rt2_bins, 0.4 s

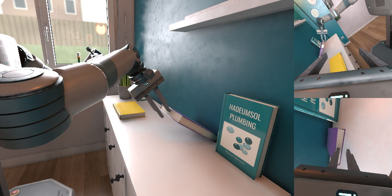R 704 -314 139, 58 0 -82, -82 0 -58, 26. L 486 264 253, -4 -91 -41, -88 22 -41, 128. Camera 427 -832 361, 35 90 -27, 93 -36 2

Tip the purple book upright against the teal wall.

0 164 130 169 108 142 115 199 129 129 128 128 128 128 0
